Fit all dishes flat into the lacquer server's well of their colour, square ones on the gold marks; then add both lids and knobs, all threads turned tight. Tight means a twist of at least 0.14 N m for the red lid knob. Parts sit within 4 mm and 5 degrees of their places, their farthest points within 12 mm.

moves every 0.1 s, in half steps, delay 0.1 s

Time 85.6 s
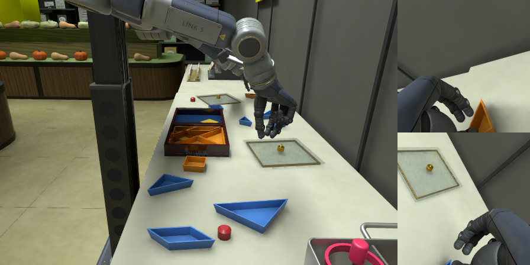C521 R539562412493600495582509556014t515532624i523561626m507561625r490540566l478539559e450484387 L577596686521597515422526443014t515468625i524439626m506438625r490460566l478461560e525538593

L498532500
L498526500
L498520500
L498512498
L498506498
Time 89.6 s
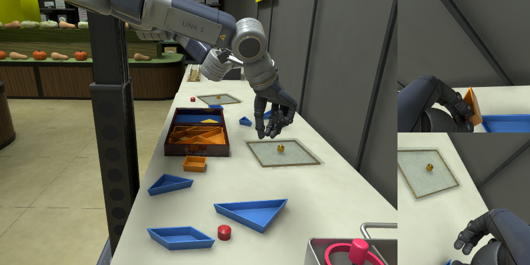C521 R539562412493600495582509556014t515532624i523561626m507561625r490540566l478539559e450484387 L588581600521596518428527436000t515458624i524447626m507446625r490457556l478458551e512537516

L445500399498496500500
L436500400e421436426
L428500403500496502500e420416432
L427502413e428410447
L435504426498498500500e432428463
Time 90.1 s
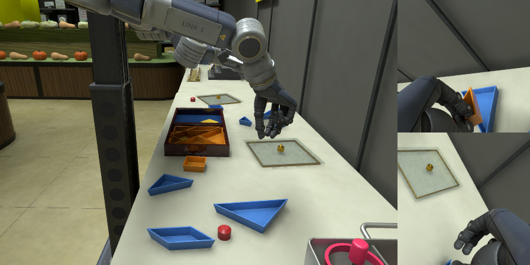C521 R539562412493600495582509556014t515532624i523561626m507561625r490540566l478539559e450484387 L571581572520596519430528434000t515458624i524447626m507446625r489457556l478458551e489522496

L453512450e441474482
L470516474e459500494
L484510490
hold
L500500502
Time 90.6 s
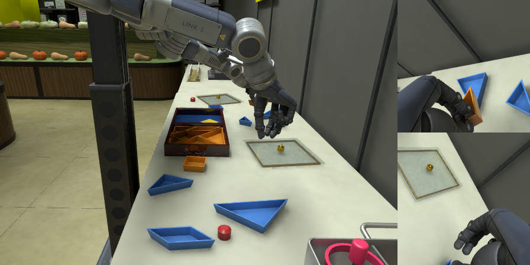C521 R539562412493600495582509556014t515532624i523561626m507561625r490540566l478539559e450483387 L561584562520596519431527433000t515458624i524447626m507446625r489457556l478458551e476514491

hold
hold
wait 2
L497500505
hold
hold
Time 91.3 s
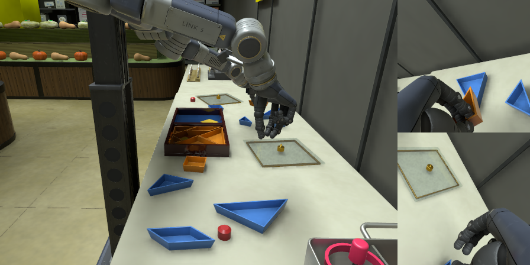C521 R539562412493600495582509556014t515532624i523561626m507561625r490540566l478539559e450483387 L562584562520596519431527433000t515458624i524447626m507446625r489457556l478458551e476514491

hold
B498499500
B492494500
B484487500
B475481500
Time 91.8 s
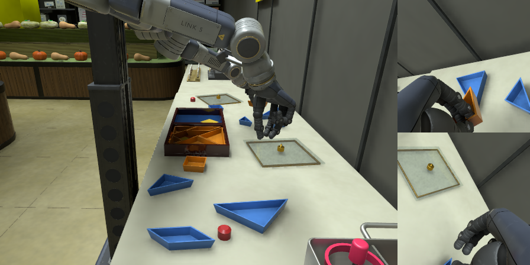C521 R537562411492600494582510556014t515532624i523561626m507561625r490540566l478539559e449483386 L560585561519596519431527433000t515458624i524447626m507446625r489457556l478458551e474514490

B467475500
B460470500
B456466500
B452464500
B450462500
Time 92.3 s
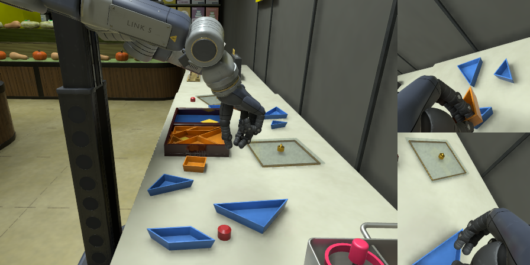C521 R515562395493600495582509556014t515532624i523561626m507561625r490540566l478539559e429484372 L538584544520596519431527433000t515458624i524447626m507446625r490457556l478458551e455514475

B449461500
L499498504t508461476 B449461500
B451463500
B455465500
B459469500
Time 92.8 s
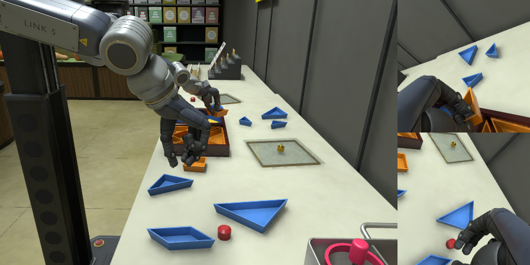C521 R487562373493600495582509556014t515532624i523561626m507561625r490540566l478539559e401484350 L509584523520596519431527433000t515458624i524447626m507446625r489457556l478458551e427514454

B465474500
B472479500
B480485500
B488491500
hold
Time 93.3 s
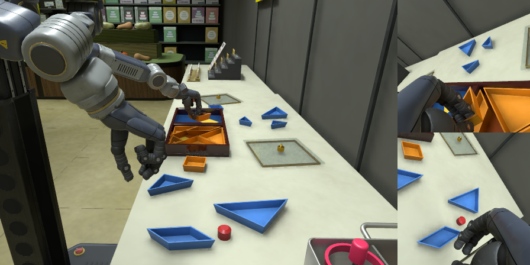C521 R470562361493600495582509556014t515532624i523561626m507561625r490540566l478539559e383483337 L493584511520596519431528433000t515458624i524447626m507446625r489457556l478458551e409514441

hold
L503514508 B500500500
L501522506
L496524503500500500500
L496524501
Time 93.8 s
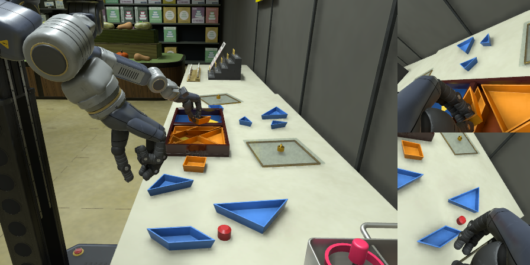C521 R471562362493600494582509556014t515532624i523561626m507561625r490540566l478539559e382483336 L494587512519596519431527433000t515458624i524447626m507446625r489457556l478458551e408516440

L498516502
hold
hold
hold
L494512501500496498500
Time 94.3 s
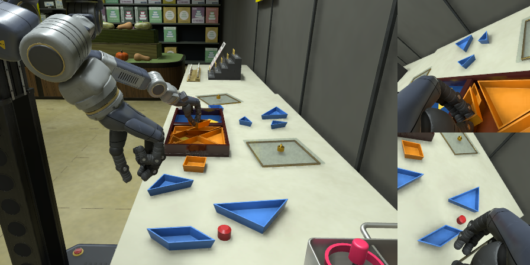C521 R470562361493600495582509556014t515532624i523561626m507561625r490540566l478539559e382483336 L494590512519596519431527433000t515458624i524447626m507446625r489457556l478458551e409519441

L492528499497494496500
L494534501497494496500
L496534503
L498530500
L498524502
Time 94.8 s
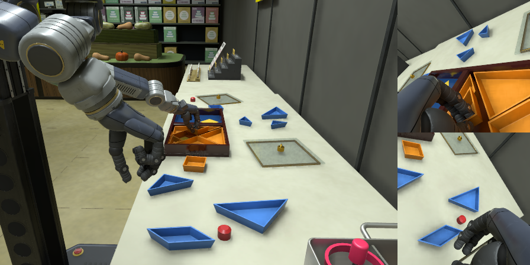C521 R470562361493600495582509556014t515532624i523561626m507561625r490540566l478539559e382483336 L493598511521596519434528430000t515458624i524447626m507446625r489457556l478458551e405526443

L498518502
L498514500
L498508500
L498504502
hold
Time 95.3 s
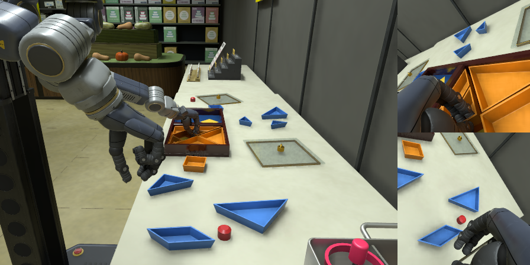C521 R470562361493600495582509556014t515532624i523561626m507561625r490540566l478539559e382483336 L493603511521596519434528430000t515458624i524447626m507446625r489457556l478458551e404531445

hold
R502498530 Lt503479491i497512495m499511495
R507498562 Lt500501500i500501500m500501500
R510498587 Lt500502500i500499500m500499500
R513500605e558484496 Lt500502500i500497500m500497500
R514500615e570502494 Lt500502499i500496499m500496499
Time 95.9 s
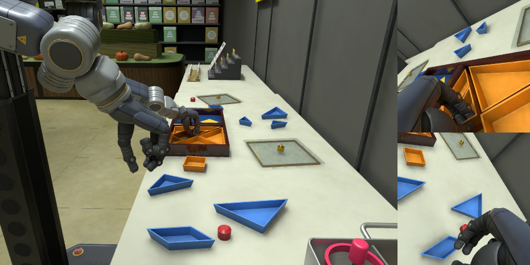C521 R472562373493600494582509556014t515532624i523561626m507561625r490540566l478539559e388480336 L493602511521596519434528430000t515460625i524446626m507445625r489457556l478458551e404531445

R514498613e576510495 Lt500507500i500492500m500492500r500501502l500501501
R512496599e577516499 Lt500508500i499494500r501504503l500500503
R509498581 L498494502t500506500m500496500r500501505l500501504
R504500560 L498480502t500502500m500499500r500501504
R500498542 L498464498i500501500r500499505l501502505e514460484
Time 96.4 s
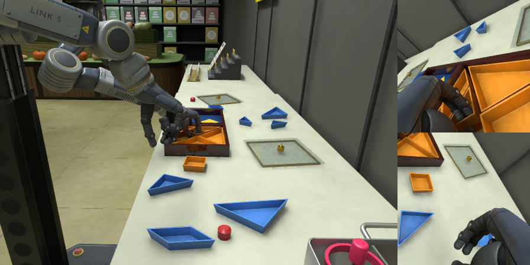C521 R476562401493600494582509557014t515532624i523561626m507561625r490540566l478539559e408481335 L493603511520596519434528430015t515468624i524438626m507437625r490460559l478459554e404531445

R497498521 L503450479498510502500m500501501r500501505e517436475
R496498501 L506448459497524505500m500502500r500501504e496452482
R491498481 L513460432497538505500r500500502l501500502e455502498
R489498463 L517476405497550506500r500500501e439536511
R484500444 L519488392495556509500r500500501e446554522
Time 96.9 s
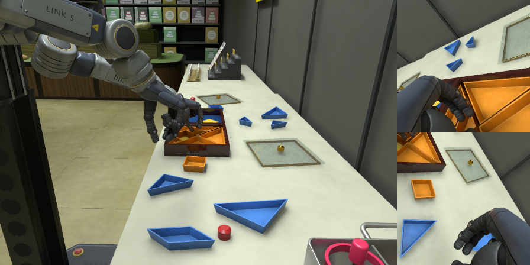C521 R476562404493600494582509556014t515532624i523561626m507561625r490540566l478539559e411481336 L495591501521597513422524442014t515468624i524439626m507438625r490460565l479461559e401522441

R484498428 L521496390495558511500e465558527
R484498417e423504497 L521500390497558510500
R485500419e432506501 L521502392499556510500
R487500433e446516502 L519504404499550510500
R489498451500500500500e460518502 L515508421499542508500
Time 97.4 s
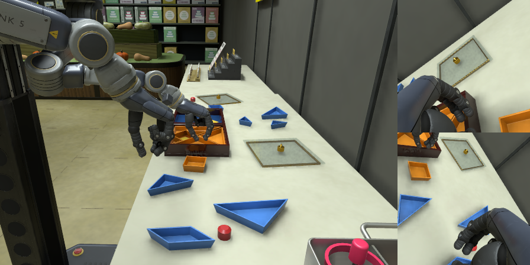C521 R472562384493600495582509556014t515532624i523561626m507561625r490540566l478539559e392482335 L500590470515599501402515490014t515468624i524439626m507439625r490460566l479461560e393535447

R492498475 L511516448501528504500
L505522475500514502500
L501516494498506500500
hold
hold
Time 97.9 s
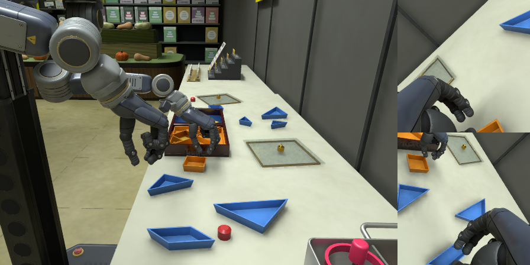C521 R471562377493600495582509556014t515532624i523561626m507561625r490540566l478539559e386485335 L503594457510599499401510514014t515468624i524439626m507439625r490460566l479461560e397540450

hold
hold
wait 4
L498514500
L498528500
L498534502
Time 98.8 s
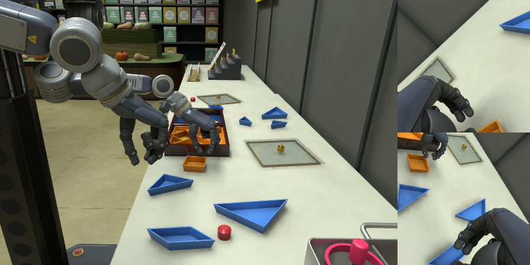C521 R471562377493600495582509556014t515532624i523561626m507561625r490540566l478539559e386485335 L503595457510599498401510514014t515468624i524439626m507439625r490460566l479461560e396540450

L498532502500500500500
L498526502
L498520500
L498514502
L498508502
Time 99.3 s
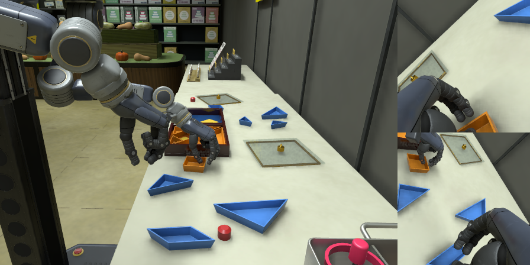C521 R471562377493600495582509556014t515532624i523561626m507561625r490540566l478539559e386485335 L503603457510599499401510514014t515468624i524439626m507439625r490460566l479461560e397544453

hold
hold
hold
Lt500495500i500506499m500504500
hold
Li500506500m500504500
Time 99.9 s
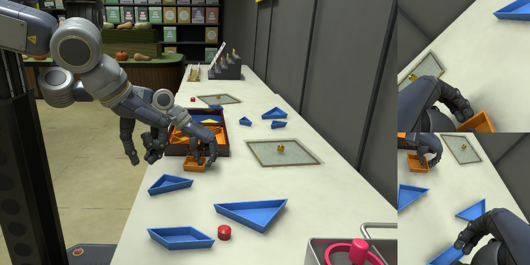C521 R471562377493600495582509556014t515532624i523561626m507561625r490540566l478539559e386485335 L503605457510599499401510514010t515466624i524442625m507440625r490460566l479461560e397544453

Lt500496500i500504500m500505500
Lt500496500i500504500
Lt500496500i500504500m499505500
Lt500499500i500501500m499500500
Lt502484493i498508496m499507496r500500498l500500499
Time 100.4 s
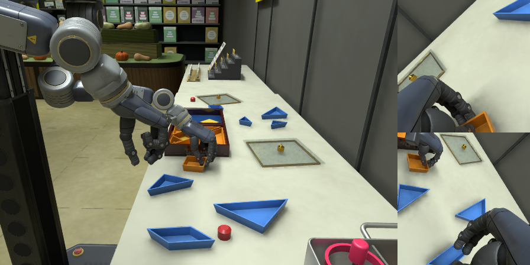C521 R471562377493600495582509556014t515532624i523561626m507561625r490540566l478539559e386485335 L503604457510599498401510514001t515462625i524447626m506446626r490460566l479461560e397544453

Lt504469484i496515492m499514491r500500497l500500497
Lt506460476i495520489m499519488
Lt506462478i494519490m498518489r500500497l501500497
Li494520490m497519489r500500497l501499498
Ll501499498
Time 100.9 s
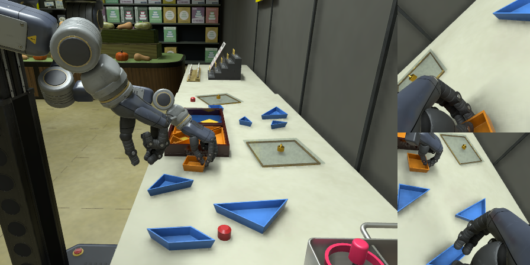C521 R471562377493600495582509556014t515532624i523561626m507561625r490540566l478539559e386485335 L503605457510599499401510514000t515459623i524448625m506446624r490460562l479461556e397544453

Lr500500497l500500498
hold
Lr500499497l500500498
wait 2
L498488502t506463478r500499498l500499498
L498468502e500482488
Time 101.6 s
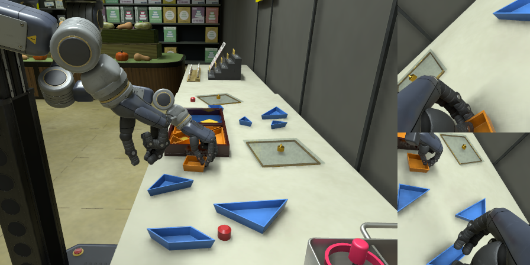C521 R471562377493600495582509556014t515532624i523561626m507561625r490540566l478539559e386485335 L503605457510599498401510514000t515459623i523448625m506447625r490459558l479460553e397544453

L495448511500504500500e500482488
L489432526500512500500r499499499l500499499e501496496
L481434555500522502500e508520515
L472450591500536502500e528548539
L465468614500548502500e548564556
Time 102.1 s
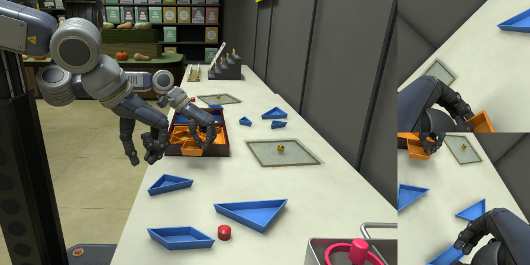C521 R471562377493600495582509556014t515532624i523561626m507561625r490540566l478539559e386485335 L501591463509600498403510522000t515459623i523447625m506447625r490458556l478458551e397544453

R499498504 L462482620500554500500e566564568
L464494616498550500500e573552573
L466502606498544502500e572540571
L471510585500536502500e557528559
L481520555500524502500
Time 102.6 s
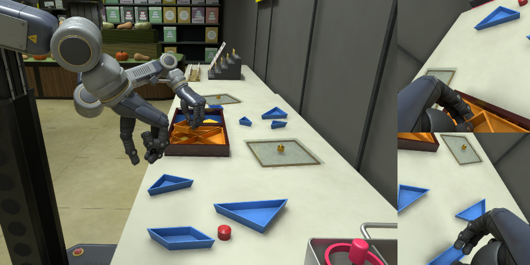C521 R471562377493600495582509556014t515532624i523561626m507561625r490540566l478539559e386485335 L492586493507600494423509563000t515459623i523447625m506447625r490458556l478458551e413559471

L490518528500512502500
L493508511
hold
hold
hold
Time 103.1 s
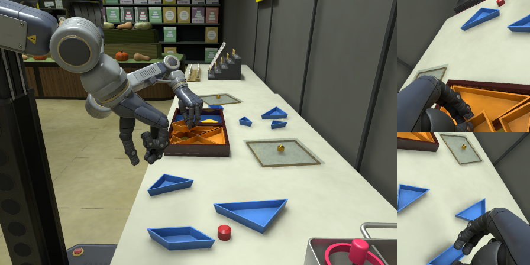C521 R471562377493600495582509556014t515532624i523561626m507561625r490540566l478539559e386485335 L489589501506600494431508572000t515459623i523447625m506447625r490458556l478458551e418562477

hold
hold
L500500500
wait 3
L497502505493500495500
L493506507486500490500
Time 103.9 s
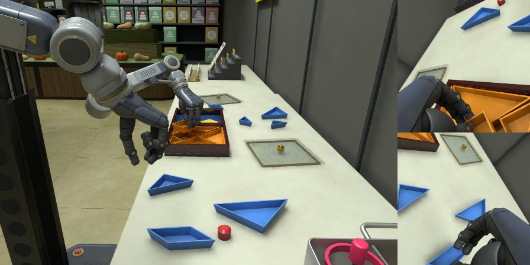C521 R471562377493600495582509556014t515532624i523561626m507561625r490540566l478539559e386485335 L490589501505600494430508571000t515459623i523447625m506447625r490458556l478458551e418562477

L493512507484498490500t505464479i495521489r500499500
L495518507487498492500
L497522506493500495500
L496524503497500496500
L496524503
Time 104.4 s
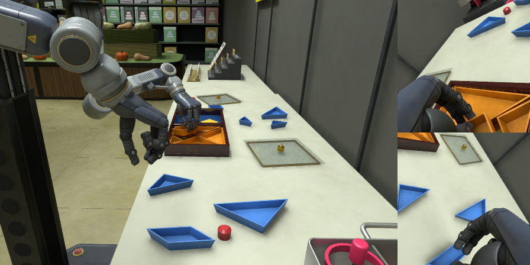C521 R471562377493600495582509556014t515532624i523561626m507561625r490540566l478539559e386485335 L489593502513598483431521569000t515459624i524448625m506447625r490457556l478458551e416563477

L498518502
L498514502
L498512500
hold
L498502502
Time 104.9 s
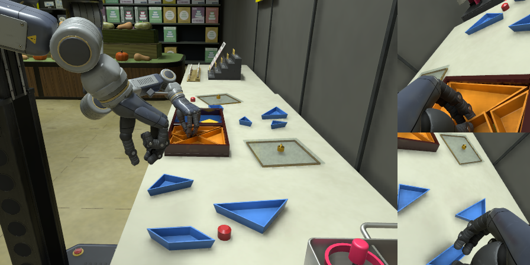C521 R471562377493600495582509556014t515532624i523561626m507561625r490540566l478539559e386485335 L489598501514598483431522569000t515459624i525449625m506447625r490457556l478458551e414563478

hold
hold
Lt504471486i495515493m499514492
Lt501490497i498505498m500505498
Lt500501500i500499500m499499500
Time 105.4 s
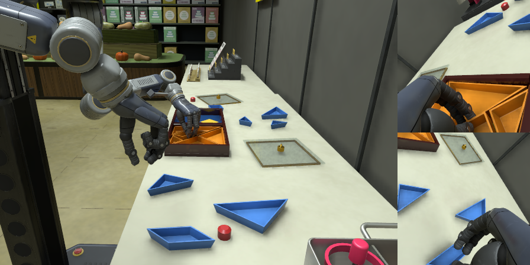C521 R471562377493600495582509556014t515532624i523561626m507561625r490540566l478539559e386485335 L489599501514598483431522569000t515460624i524448625m507447625r490457556l478458551e414563478

Lt500502500i500498500m499498500
Lt500503500i500497500m500497500
Lt500503500i500496500m500496500
Lt500506500i500493500m500493500r500502504l500502504
Lt500504500m500492500r500501504l500501503
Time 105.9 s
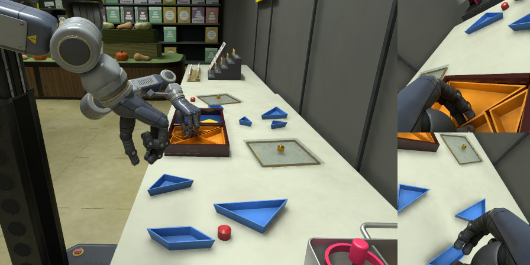C521 R471562377493600495582509556014t515532624i523561626m507561625r490540566l478539559e386485335 L489599502514598483431522569005t515464624i524444625m506443625r490457556l478458551e414563478

Lm500496500r500502507l501502506
Li499498500
L498500502m500501500r500500504l500500503
Lr500500502l500500502
Lr500500502l500500502
hold
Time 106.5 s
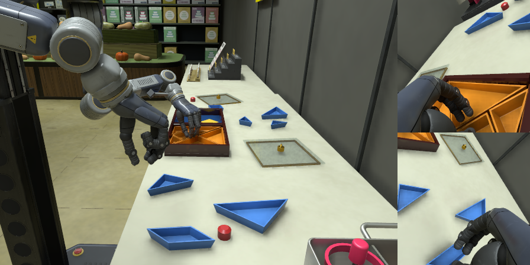C521 R471562377493600495582509556014t515532624i523561626m507561625r490540566l478539559e386485335 L489599502514598483431522569014t515467624i523438625m506438625r490459564l478460558e414563478

Lr500500502
hold
L498496500
L498480500e509496495
L497462494e513492490
L493460465500504502500
L490466429502510502500
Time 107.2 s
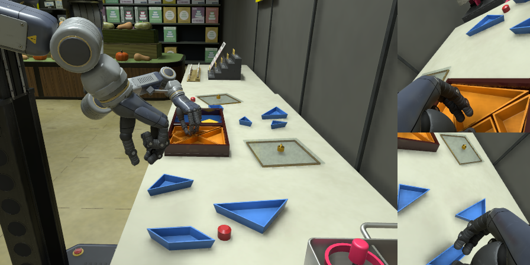C521 R471562377493600495582509556014t515532624i523561626m507561625r490540566l478539559e386485335 L489595501514598483431522569014t515467624i523438625m506438625r490459566l478461559e415562477

L486480399504514501500
L485492381505516503500e448478457
L485496375505516503500e450474459
L485498375504516501500e453476466
L485500377504518501500e458478472
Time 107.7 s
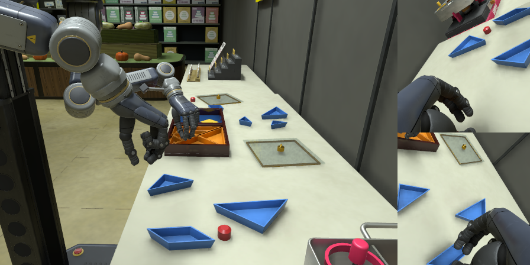C521 R470562377493600495582509556014t515532624i523561626m507561625r490540566l478539559e386485335 L485590473509598485440517578014t515467624i523438625m506438625r490459566l478461559e403557467

L483498377504518501500e466478474
L483498375504516501500e472476476
L485500377504516501500e481476476
L486502389504514501500e489478479
L487508407502512500500e494484485
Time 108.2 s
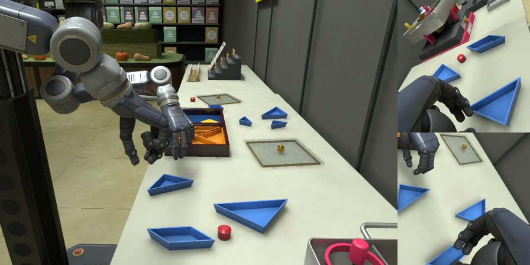C521 R471562377493600495582509556014t515532624i523561626m507561625r490540566l478539559e386485335 L481590437505599489453512588014t515467624i523438625m506438625r490459566l478461559e394551459

L489518439500508500500
L494524469500504500500
L496516488
hold
hold
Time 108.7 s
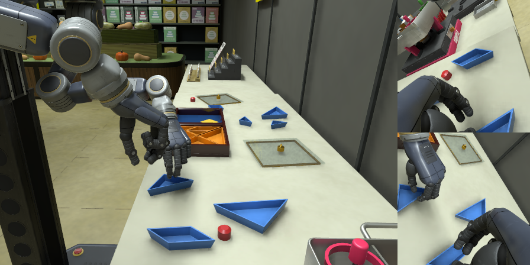C521 R471562377493600495582509556014t515532624i523561626m507561625r490540566l478539559e386485335 L479595422504599491459510591014t515467624i523438625m506438625r490459566l478461559e393549458

hold
hold
L501514504
L501530506
L499534506
L498530502
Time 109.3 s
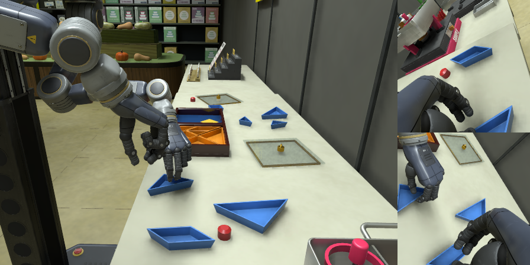C521 R471562377493600495582509556014t515532624i523561626m507561625r490540566l478539559e386485335 L479598422504599490459510591014t515467624i523438625m506438625r490459566l478461559e394550459

L498526502e501502504
L498520502
L498514502
L498508502
hold
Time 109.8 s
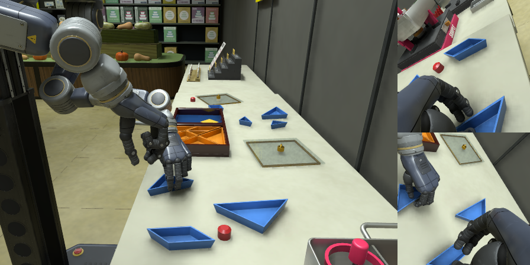C521 R471562377493600495582509556014t515532624i523561626m507561625r490540566l478539559e386484335 L479605423504599490459510591014t515467624i523438625m506438625r490459566l478461559e394552461

hold
hold
hold
L496498501
hold
L498498502
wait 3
Lt500496500i500504500m500504500
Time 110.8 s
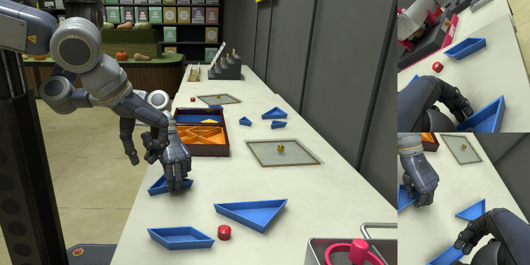C521 R471562377493600495582509556014t515532624i523561626m507561625r490540566l478539559e386484335 L479605422504599490459511591014t515467624i523438625m506438625r490459566l478461559e394552461

hold
Lt500496500i500504500
Lt500496500i500504500m500504500
Lt500496500i500504500
Lt500496500i500505500m500504500
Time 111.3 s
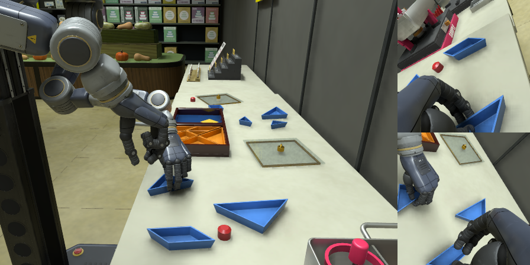C521 R471562377493600495582509556014t515532624i523561626m507561625r490540566l478539559e386484335 L479605422504599490459511591004t515462624i524444625m506443625r490459566l478461559e394552461

Lt500496500i500505500m500504500
Lt500499500i500501500m500499500
Lt502484494i498507497m499506497r500500498l501500499
Lt504469484i496514492m499513492r500500497l501500498
Lt506460475i495520489m499519488
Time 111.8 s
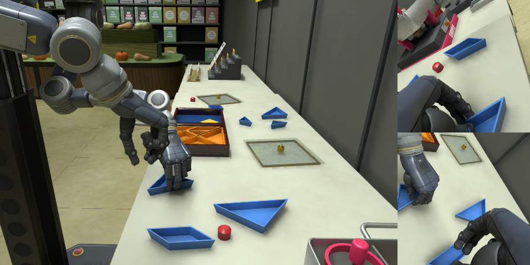C521 R471562377493600495582509556014t515532624i523561626m507561625r490540566l478539559e386484335 L479605422504599490459511591000t515459624i524446626m506445625r490459565l479461559e394552461

Lt506463477r500500497l501500497
Lt506464478i496521489m498520488r500500497
Ll501500498
Lr500500497l500500498
hold
Lr500499497l500500498
